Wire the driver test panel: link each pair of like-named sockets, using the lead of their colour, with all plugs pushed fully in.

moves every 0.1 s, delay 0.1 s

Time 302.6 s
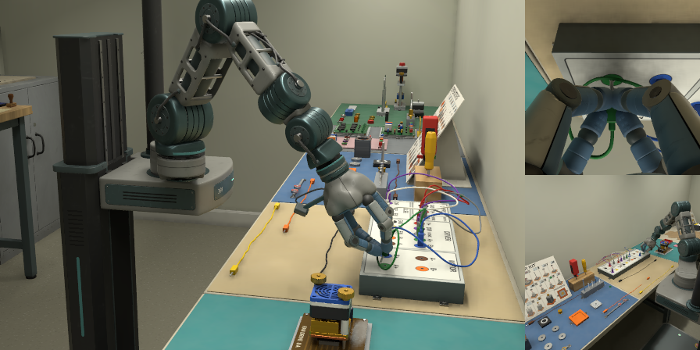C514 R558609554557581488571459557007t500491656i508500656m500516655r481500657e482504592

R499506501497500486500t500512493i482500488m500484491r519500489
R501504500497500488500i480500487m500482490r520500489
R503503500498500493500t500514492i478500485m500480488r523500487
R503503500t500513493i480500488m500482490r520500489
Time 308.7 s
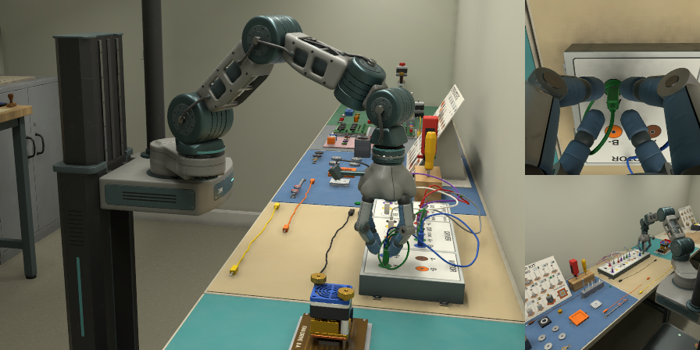C514 R561607554500600500584500554029t500477657i523500658m500524658r475500658e507514594

hold
Rt500505500i495500500m500494500r505500500
R501501500r505500500
Rt500505500i495500500m500494500r505500500
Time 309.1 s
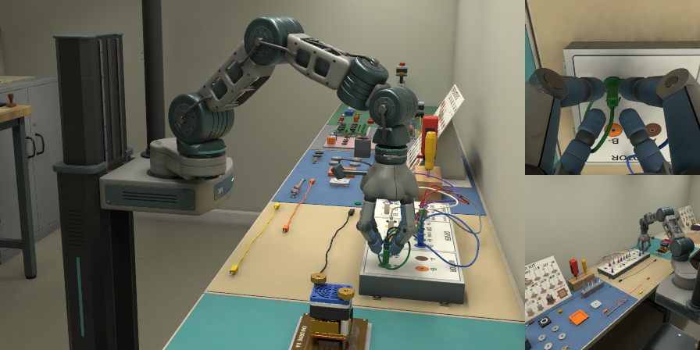C514 R561607554500600500584500554022t500480657i520500658m500520658r479500658e508515594

Rt500505500i494500500m500494500r505500500
Rt500505500i495500500m500494500r505500500
Rt500505500i495500500m500494500r505500500
Rt500505500i494500500m500499499r506500500
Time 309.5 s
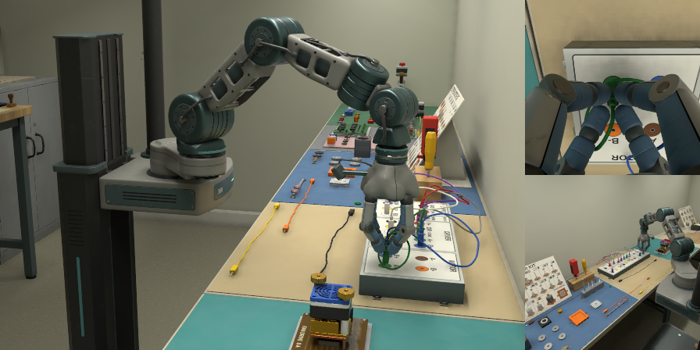C514 R561607554500600500584500554011t500485658i515500658m500515658r484500658e508515594

Rt500503500i494500500r506500500
Rt500505497i492500496m500490495r508500496
Rt500506497i490500495m500487496r510500495
Rt500506497
